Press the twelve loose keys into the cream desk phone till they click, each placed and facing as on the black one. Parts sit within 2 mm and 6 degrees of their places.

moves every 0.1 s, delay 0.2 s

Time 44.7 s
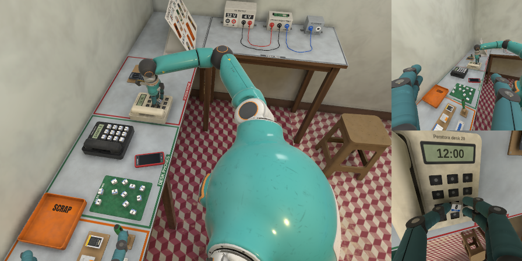C550 R456704469504597526516474595021t500481645i512519646m488518647e527643464 L449613278469517593595513529126t500575645i512426647m488426647e469677211

R502493501493500501500
R503495502486500503500
R503498503483500503500
R502500503485500503500
R501501502490500502500
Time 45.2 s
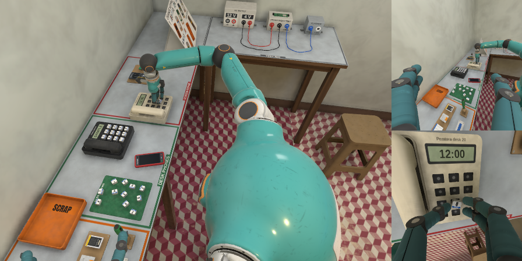C550 R457702469503599515516484597021t500481645i512519646m488518647e530642465 L449613278469517593595513529126t500575645i512426647m488426647e469677211

hold
hold
hold
hold
R500497500500515500500t500499500m500501500
R500495500500530500500
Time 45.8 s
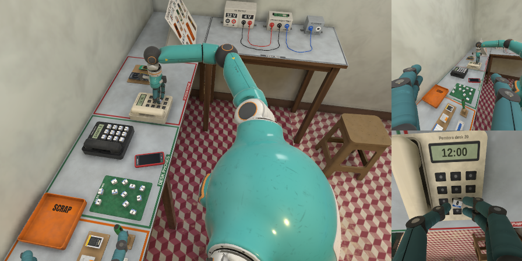C550 R457702469500600500516500599021t500481645i512519646m488518647e532642465 L449613278469517593595513529126t500575645i512426647m488426647e469677211

R501496500500539500500
R501498500500545500500
R501499500500549500500
R500499500500551500500
R500500500501551500500
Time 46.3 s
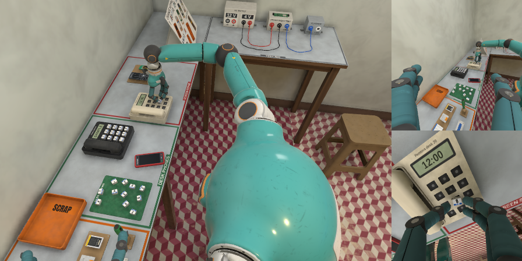C550 R457700469500600500566500575022t500480645i512519646m488519647e532641465 L449613278469517593595513529126t500575645i512426647m488426647e469677211

R500500501501549500500
R501500500500547500500
R501500500500542500500e500497500
R500500500500530500500
R500500500500519500500
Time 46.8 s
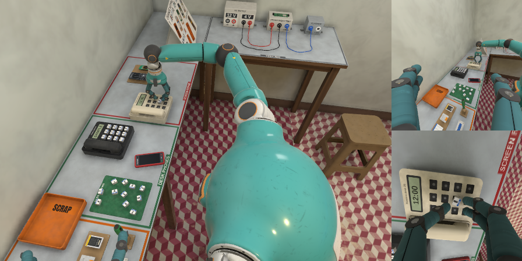C550 R458700469500600500600500492022t500480645i512519646m488519647e533641465 L449613278469517593595513529126t500575645i512426647m488426647e469677211

R500500500500510500500
R500500500
hold
R499500500500500500500
hold
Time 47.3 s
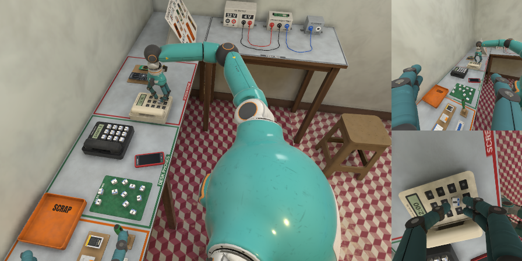C550 R458700469500600500592500460022t500480645i512519646m488519647e533640465 L449613278469517593595513529126t500575645i512426647m488426647e469677211

R500500500
hold
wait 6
R500504501500502500500
R499508501500503500500
R500509501
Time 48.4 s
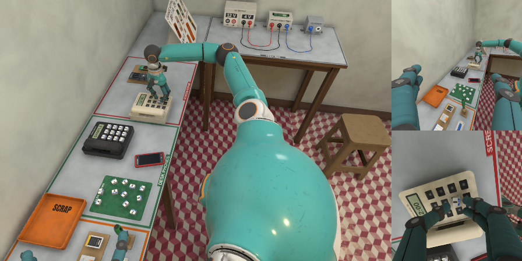C550 R458700469500600500592500460022t500480645i512519646m488519647e532640465 L449613278469517593595513529126t500575645i512426647m488426647e469677211

R500508500
R500506500
R500504500t500504500i500496500m500496500
Rt500505500i500495500m500495500
Rt500505500m500495500
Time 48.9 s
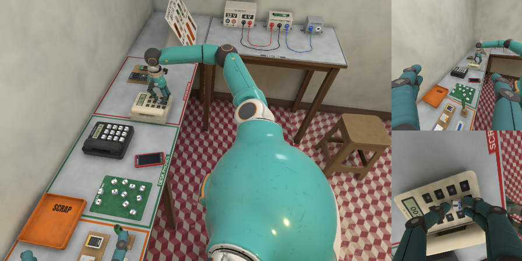C550 R457704469500600500590500457022t500480645i512519646m488519647e532642465 L449613278469517593595513529126t500575645i512426647m488426647e469677211

Rt500505500i500495500m500495500
Rt500501500i500495500m500499500
Rt500502499i500499499m500498499
Rt500505498i500497498m500496498
Ri500498499
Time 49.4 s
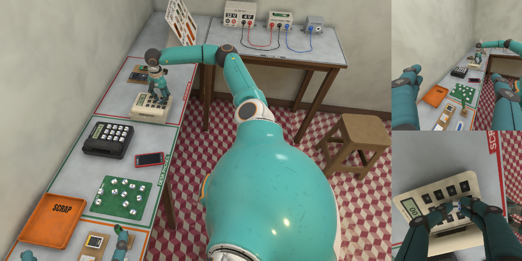C550 R457704469500600500590500457013t500484646i512514647m488514647e532642465 L449613278469517593595513529126t500575645i512426647m488426647e469677211

R500500500500499500500i500497499
R500496499500489500500
R499492499500480500500
R499492500500482500500
R499495500500488500500
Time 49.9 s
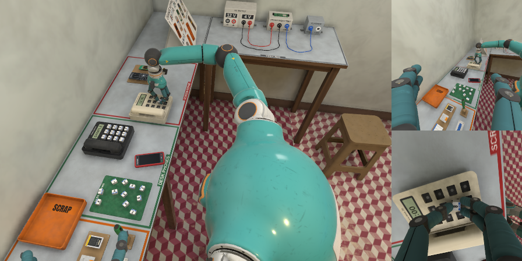C550 R457704469500600500593500464012t500485646i512514646m488514646e532642465 L449613278469517593595513529126t500575645i512426647m488426647e469677211

R500498500500493500500
R500499500
hold
hold
hold
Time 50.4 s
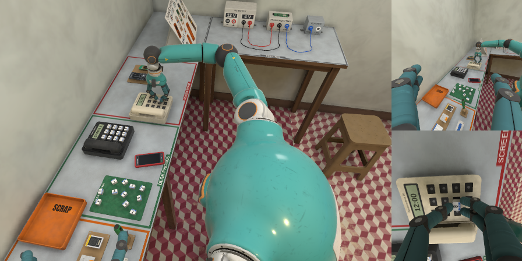C550 R457701469500600500599500484012t500485646i512514646m488514646e532641465 L449613278469517593595513529126t500575645i512426647m488426647e469677211

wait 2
R500504500499500500500
R501507501499500501500
R501507501
R500505500
R500505500
R500504500t500504498m500498499
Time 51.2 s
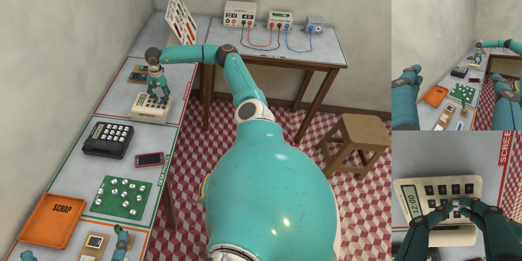C550 R457703469499600499599501483012t500485646i512514646m488514646e533642465 L449613278469517593595513529126t500575645i512426647m488426647e469677211

R500502500t500501500i500499500m500499500
Rt500499500i500501500m500501500
Rt500498500i500502500m500502500
Rt500497500i500503500m500503500
hold
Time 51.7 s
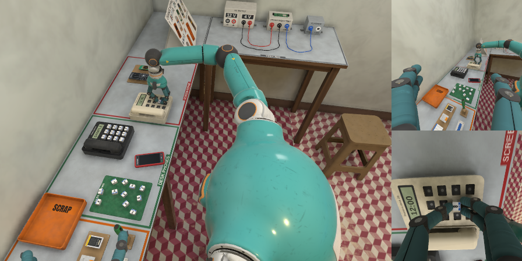C550 R457705469499600499599501483013t500484646i512514647m488514647e533643465 L449613278469517593595513529126t500575645i512426647m488426647e469677211

hold
hold
hold
R500497500
R501494500
R504493499500499497500
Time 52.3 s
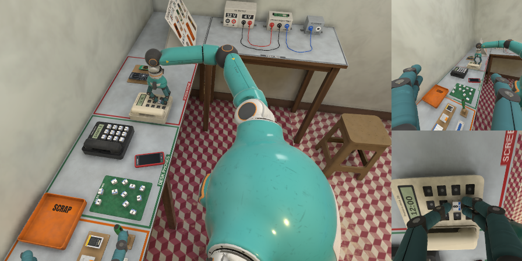C550 R457705469499600499599501483019t500481646i512517647m488517647e533643465 L449613278469517593595513529126t500575645i512426647m488426647e469677211

R507494498499499495500
R508496498499500494500
R508499498500500494500
R505503498
R502506499
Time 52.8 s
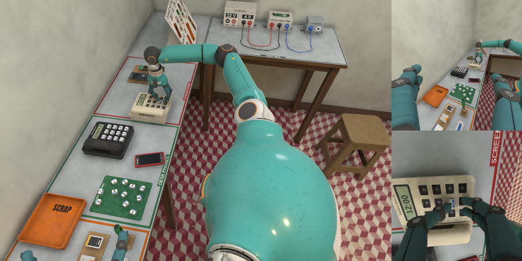C550 R460702469506600499599494484019t500481646i512517647m488517647e532642465 L449613278469517593595513529126t500575645i512426647m488426647e469677211

R501508500500500499500
R501510500
R501510500
Rt500498501
Rt500497501
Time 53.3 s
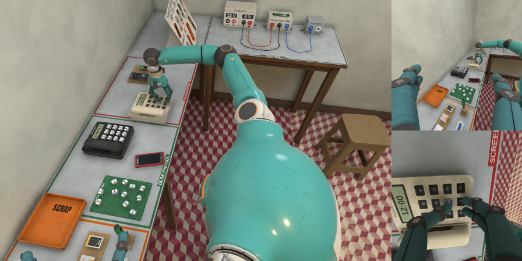C550 R461703468507600499598493484017t500483645i512517647m488517647e531642465 L449613278469517593595513529126t500575645i512426647m488426647e469677211

Rt500496502
R503507500t500495502i500502500m500502500
R503501500t500494502
R501494498499499498500t500494502
R496486489499492500500t500495502
R491480477499485501500t500499500
R486482465498478501500t500502500
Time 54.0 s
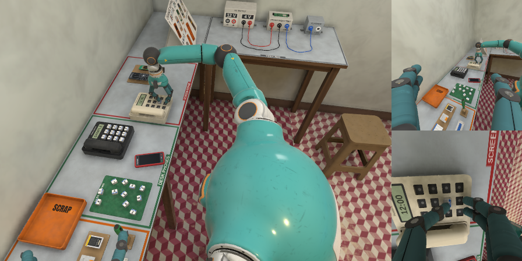C550 R461702468508600499599491486024t500478646i512519647m488519647e531642465 L449613278469517593595513529126t500575645i512426647m488426647e469677211

R482487456498472501500t500503499e481500495
R479493449498467501500e476503493
R478498443497462501500e470506490
R476500438497459502500
R473500434497457502500
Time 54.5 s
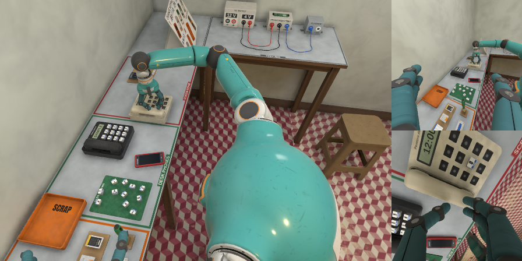C550 R452694445507600499593494537023t500480646i512519647m488519647e523642463 L449613278469517593595513529126t500575645i512426647m488426647e469677211

R473501432497456502500
R473501431498455502500
R473500432498455502500
R474500433498456502500
R475500435498458502500
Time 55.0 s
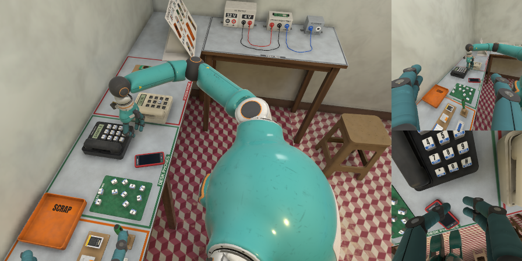C550 R438694408504600500535499594023t500480645i512519647m488519647e500647451 L449613278469517593595513529126t500575645i512426647m488426647e469677211

R477501440499461502500
R479506447499465502500
R482513453499469501500
R486520463499475501500
R489524472500481502500
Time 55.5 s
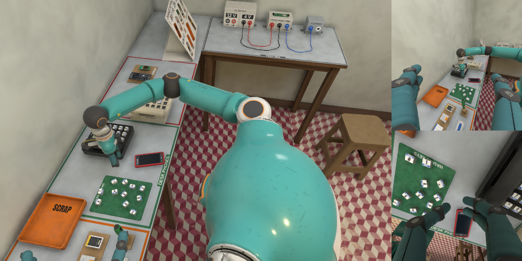C550 R425696376501600500463500593023t500480645i512519647m488519647e479649429 L449613278469517593595513529126t500575645i512426647m488426647e469677211

R494523485500489501500
R498519495
R500511500
hold
hold
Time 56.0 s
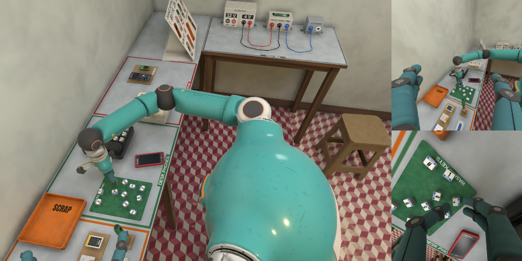C550 R421707366500600500442500581023t500480645i512519647m488519647e474654418 L449613278469517593595513529126t500575645i512426647m488426647e469677211

hold
hold
R501505500
R502509500500501500500
R501510500
R500508500
